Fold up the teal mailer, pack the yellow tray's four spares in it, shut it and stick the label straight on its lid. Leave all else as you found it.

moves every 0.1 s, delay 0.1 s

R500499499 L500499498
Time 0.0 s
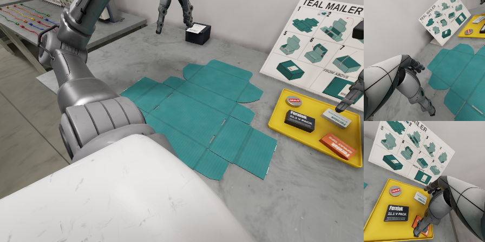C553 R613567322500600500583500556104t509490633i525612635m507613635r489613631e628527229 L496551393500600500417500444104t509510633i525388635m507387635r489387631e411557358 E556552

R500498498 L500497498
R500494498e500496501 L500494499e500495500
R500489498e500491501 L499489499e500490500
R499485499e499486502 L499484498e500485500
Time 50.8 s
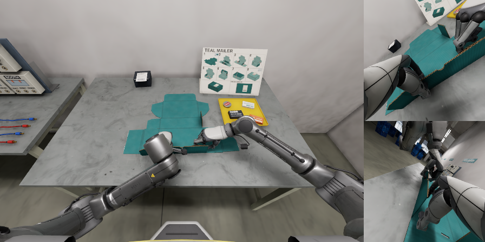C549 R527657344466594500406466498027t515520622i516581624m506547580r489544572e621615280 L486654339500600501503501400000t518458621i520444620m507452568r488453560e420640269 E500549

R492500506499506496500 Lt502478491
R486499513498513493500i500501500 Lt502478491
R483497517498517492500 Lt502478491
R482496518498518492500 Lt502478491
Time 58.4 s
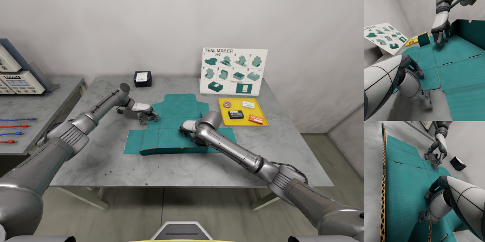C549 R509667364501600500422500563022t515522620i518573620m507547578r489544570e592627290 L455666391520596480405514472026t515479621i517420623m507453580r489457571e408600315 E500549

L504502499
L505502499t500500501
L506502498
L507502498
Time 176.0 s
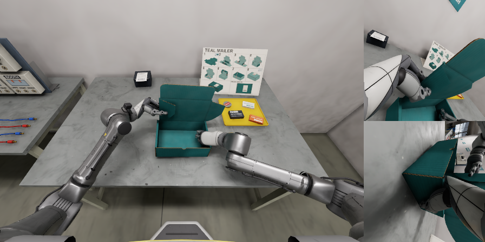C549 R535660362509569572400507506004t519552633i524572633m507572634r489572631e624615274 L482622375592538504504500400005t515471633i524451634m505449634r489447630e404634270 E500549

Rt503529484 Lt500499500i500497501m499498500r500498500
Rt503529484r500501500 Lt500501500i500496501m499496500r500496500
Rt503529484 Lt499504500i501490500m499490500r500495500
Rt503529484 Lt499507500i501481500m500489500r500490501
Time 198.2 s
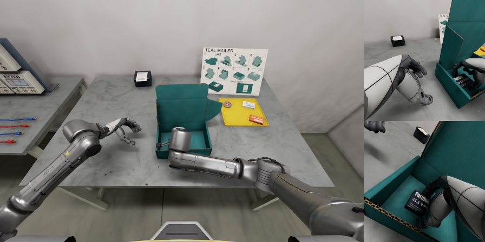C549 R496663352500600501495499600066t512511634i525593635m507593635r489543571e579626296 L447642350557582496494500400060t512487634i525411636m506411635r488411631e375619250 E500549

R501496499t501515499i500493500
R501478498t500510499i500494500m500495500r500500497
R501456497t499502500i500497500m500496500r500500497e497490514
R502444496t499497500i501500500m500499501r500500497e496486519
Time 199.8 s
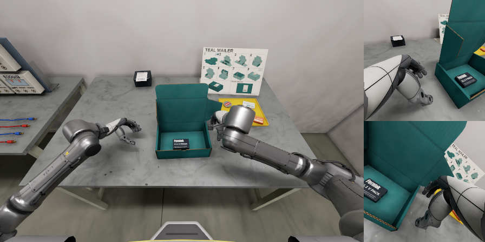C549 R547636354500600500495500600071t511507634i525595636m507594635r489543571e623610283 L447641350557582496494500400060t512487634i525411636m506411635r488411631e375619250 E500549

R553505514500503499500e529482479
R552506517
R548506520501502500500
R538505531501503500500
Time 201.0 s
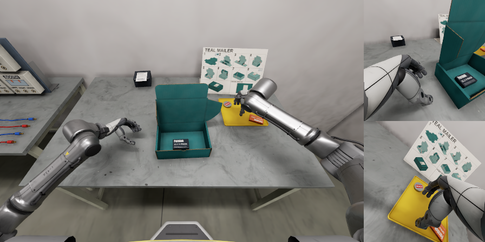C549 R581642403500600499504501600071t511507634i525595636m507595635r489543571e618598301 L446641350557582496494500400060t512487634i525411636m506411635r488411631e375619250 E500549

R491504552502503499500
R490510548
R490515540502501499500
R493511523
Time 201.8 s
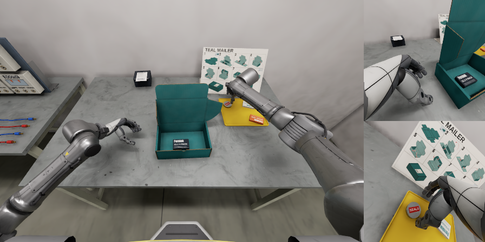C549 R578648429501600500508500600072t511507634i525595636m507595635r489543571e598594317 L447641350557582496494500400060t512487634i525411636m506411635r488411631e375619249 E500549

hold
hold
R500500499
hold
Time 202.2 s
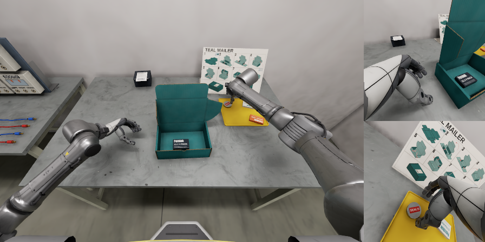C549 R577648429501600501508499600072t511507634i525595636m507595635r489543571e598594317 L447642350557582496494500400060t512487634i525411636m506411635r488411631e375619249 E500549

R500499499
hold
hold
R500511498499501500500
R500524498
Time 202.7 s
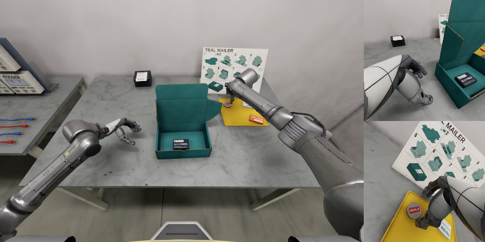C549 R577650429501600500508500600072t511507634i525595636m507595635r489543571e597595317 L447642350557582496494500400060t512487634i525411636m506411635r488411631e375619249 E500549

R500530498
R500527499
R500519499
R500511498
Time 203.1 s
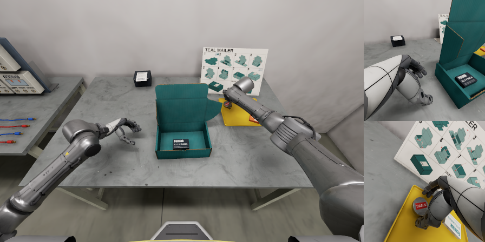C549 R577662429500600499509501600072t511507634i525595636m507595635r489543571e591598317 L447642350557582496494500400060t512487634i525411636m506411635r488411631e375619249 E500549

R501504498
hold
R500500498500500501500
Rt500502500i500499500m500498500
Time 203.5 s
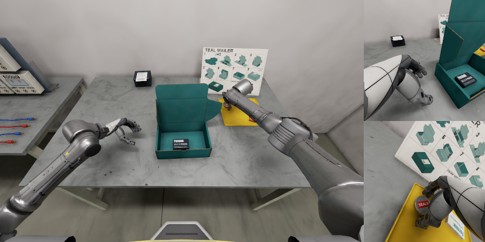C549 R577663429500600500509500600072t511507634i525595636m507595635r489543571e591599317 L447642350557582496494500400060t512487634i525411636m506411635r488411631e375619249 E500549

Rt501506500i500496500m500495500
Rt501509500i500492500m500491500
Rt502510500i500490500m500489500
Rt502510500i500489500m500489500
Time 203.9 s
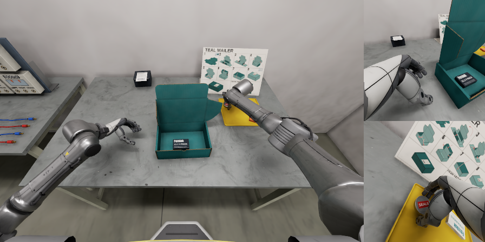C549 R577663429500600500509500600056t513515634i526589636m507587635r489543571e591599317 L447642350557582496494500400060t512487634i525411636m506411635r488411631e375619249 E500549

Rt500502500i500499500m500499500
Rt500507499i500498499m500498499r500500499
Rt501514498i500497499m500495498r500500497
Rt501516497i499495499m500492498
Rt501516497i499492499m500489498r500500497
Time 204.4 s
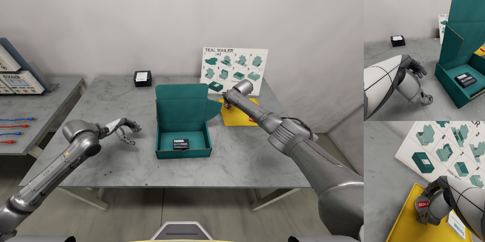C549 R577663429500600500509500600049t514520634i526585635m507585635r489543569e591599317 L447642350557582496494500400060t512487634i525411636m506411635r488411631e375619249 E500549

Rt500515497i499491499r500500497
Rt500515497r500500497
Rt500515497r500500497
R500496499t500516497r500501497
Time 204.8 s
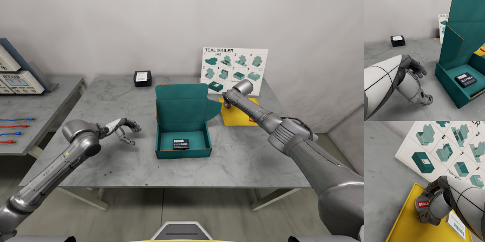C549 R577663429500600500509500600047t514520634i526584635m507584635r489543565e591599317 L447642350557582496494500400060t512487634i525411636m506411635r488411631e375619249 E500549

R500477498t500516497r500501497
R501457496t500516497i499493499
R505453483t500516497r500501498e533489491
R507461469500499500500t500516497
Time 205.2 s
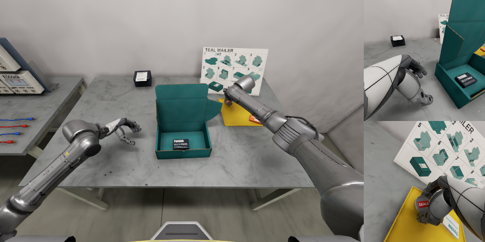C549 R577652427500600500509500600047t514520634i526583635m507583635r489544562e600596314 L447642350557582496494500400060t512487634i525411636m506411635r488411631e375619249 E500549

R509475456500498500500t500516497r500501499
R509485450499498501500t500516497i499494500r499502499
R506492447498498501500t500516497
R502494446499498501500t500516497
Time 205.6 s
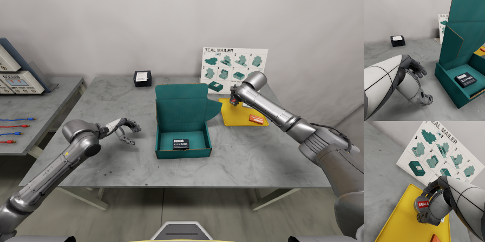C549 R580642409500600501507499600047t514520634i526584635m507583635r489546560e617599301 L446641350557582496494500400060t512487634i525411636m506411635r488411631e375619249 E500549

R498496446499498500500t500516497
R496496446498498500500t500516497e526502468
R495496445498497500500t500516497e524499469
R495496445t500516497e522500468
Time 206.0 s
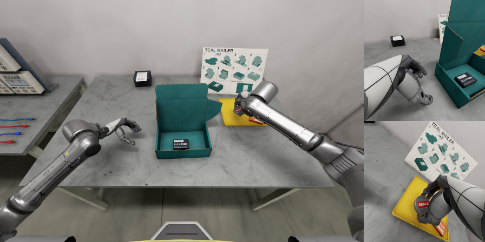C549 R580640387501600501504499600047t514520634i526584635m507583635r488547560e629601285 L447641350557582496494500400060t512487634i525411636m506411635r488411631e375619250 E500549

R492496446499498501500t500516497
R486496449499498501500t500516497
R474495459499497500500t499516497
R461494469498497500500t499516497
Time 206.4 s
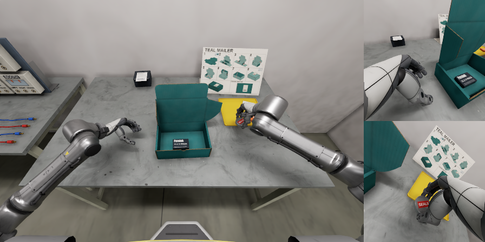C549 R575639366500600501501499600047t514520634i526584635m507583635r488547560e634603275 L446641350557582496494500400060t512487634i525411636m506411635r488411631e375619250 E500549

R452493477498498500500t499516497
R449492482499498500500t499516497
R448492484499498500500t499516497e471514526
R448493486499498500500t499516497e468514527
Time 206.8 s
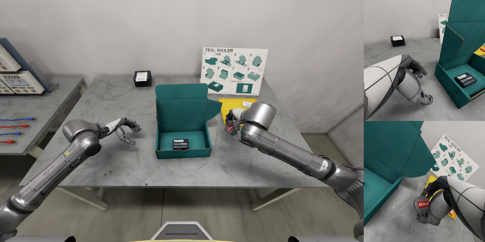C549 R555636356500600500497500600047t514520634i526584635m507583635r488547560e624610282 L447642350557582496494499400060t512487634i525411636m506411635r488411631e375619250 E500549

R447495490t499516497e463514529
R447497493500499500500t499516497
R447500496t499516497
R450506497t499516497
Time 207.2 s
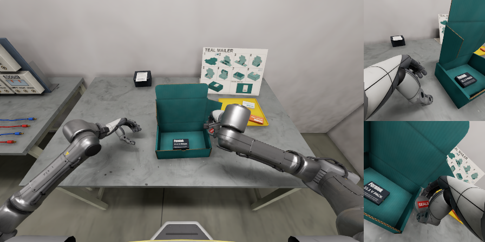C549 R533635353500600500496500600047t514520634i526584635m507583635r488547560e607616294 L447642350557582496494500400060t512487634i525411636m506411635r488411631e375619250 E500549

R462522499t499516497
R477538501t499516497e484513495
R491549501t499516497e496513486
R499549501t499516497e501513483
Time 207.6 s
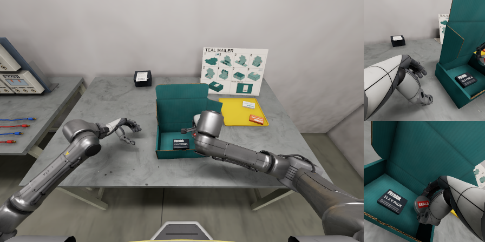C549 R518646353501600499496501600047t514520634i526584635m507583635r488547560e598621293 L447642350557582496494500400060t512487634i525411636m506411635r488411631e376619250 E500549

R502536501t499516497e502510486
R502521500t499516497e502505492
R502513499500500501500t498516497
R502511499t499512498i500495499m500493498
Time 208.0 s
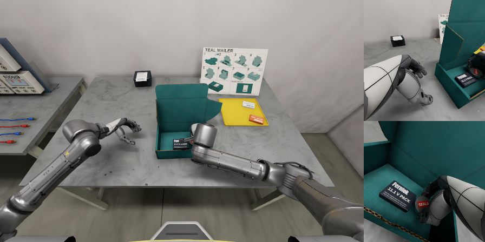C549 R518660354501600499495501600047t514520634i526584635m507583635r488547560e598624289 L447642350557582496494500400060t512487634i525411636m506411635r488411631e375619250 E500549

R502506499t500504500i500498500m500497500
Rt500499500i500501500m500501500
hold
Ri500501500m500501500
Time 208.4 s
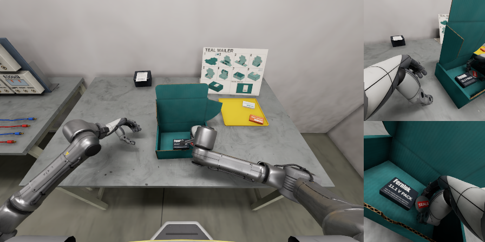C549 R518662354500600499495501600050t513518634i526585635m507585635r488547560e598625289 L447642350557582496494500400060t512487634i525411636m506411635r488411631e375619250 E500549

Rt500500499i500501500m500501500
Rt500498500i500503500m500503500
Rt499492500i500507500m500507500r500499503
Rr501497507
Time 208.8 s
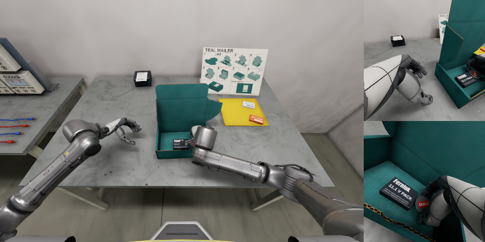C549 R518662354500600499495501600054t513517633i526587635m507587635r488547560e598625289 L447642350557582496494500400060t512487634i525411636m506411635r488411631e375619250 E500549

Rt499495500i500503500m500503500r501497507
Rr500498507
hold
Rr500500503
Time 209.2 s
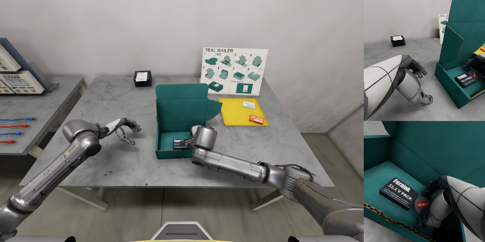C549 R518662354500600499495501600065t512510634i526592636m507592635r489543569e598625289 L447642350557582496494500400060t512487634i525411636m506411635r488411631e375619250 E500549

hold
hold
Rr500500501
hold
R502499499
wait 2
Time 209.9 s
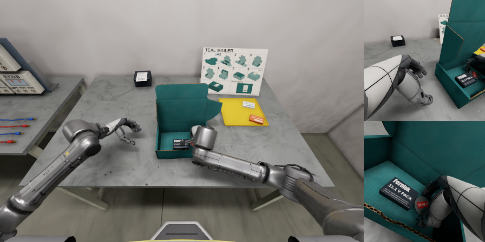C549 R519662354500600499495501600065t512510634i526592636m507591635r489543571e599625288 L447642350557582496494500400060t512487634i525411636m506411635r488411631e375619250 E500549

R501499499
hold
R501495499
R501477498501500500500
R501457497
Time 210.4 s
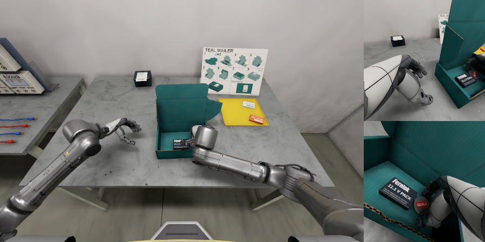C549 R519659353500600500495500600065t512510634i526591636m507591635r489543572e599624289 L447642350557582496494500400060t512487634i525411636m506411635r488411631e375619250 E500549

R503447496e501485519
R507448495e504483519
R522459497
R538472499t500499500i500501500m500501500
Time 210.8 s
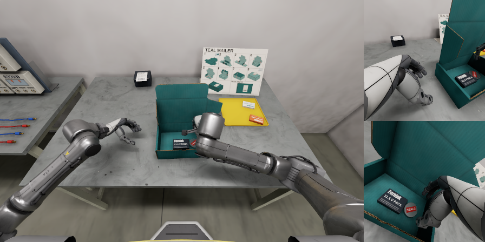C549 R523639352500600501495499600065t512510634i526591636m507591635r489543572e602618295 L447642350557582496494500400060t512487634i525411636m506411635r488411631e375619250 E500549

R550486500
R554495501
R554501504500501500500e542483475
R553503508500503500500e538482476
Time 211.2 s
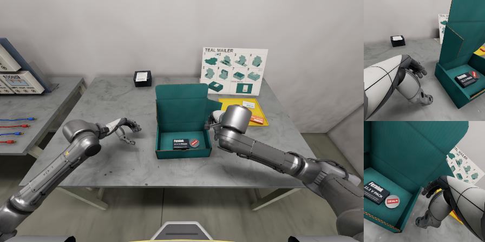C549 R544635354500600500496500600066t512510634i526592636m507592635r489543572e619612286 L446642350557582496494500400060t512487634i525411636m506411635r488411631e375619250 E500549

R552505512500505500500e532484478
R551505514500505500500e527485479
R551506515500505499500e523485481
R550506517501506499500e519486485
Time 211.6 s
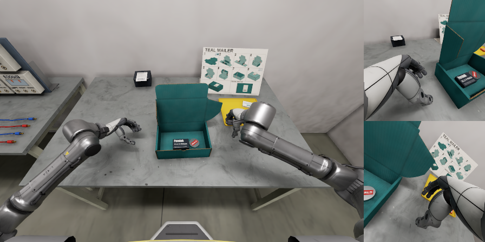C549 R566638360500600500503500600066t512510634i526592636m507592635r489543572e631605276 L446642350557582496494500400060t512487634i525411636m506411635r488411631e375619250 E500549

R545505525501506500500
R539504533501506500500
R532503540501506500500
R527503544501506500500
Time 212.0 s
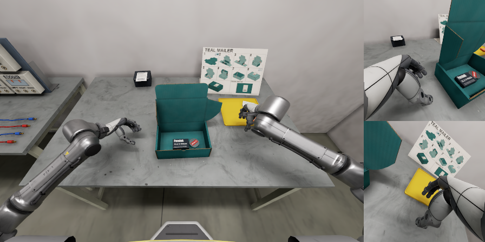C549 R583640373499600500511500599066t512510634i526592636m507592635r489543572e634601277 L446641350557582496494500400060t512487634i525411636m506411635r488411631e375619250 E500549

R525501547501506499500
R524501547501506499500
R524502546501505499500
R524502546501505500500
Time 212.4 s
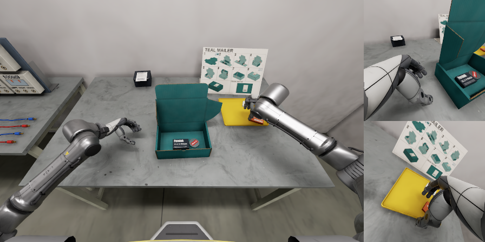C549 R594642393500600499519501598066t512510634i526592636m507592635r489544572e628599288 L447641350557582496494500400060t512487634i525411636m506411635r488411631e375619250 E500549

R524501547501506500500e479491532
R524501547502506499500e476489535
R524501547502506499500
R523503545501505499500
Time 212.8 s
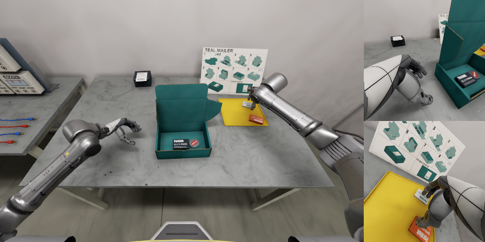C549 R605643414499600499528501596066t512510634i526592636m507592635r489544572e619595302 L446642350557582496494500400060t512487634i525411636m506411635r488411631e375619249 E500549

R521508542501505499500
R517513536502504499500
R509510521502503498500
hold
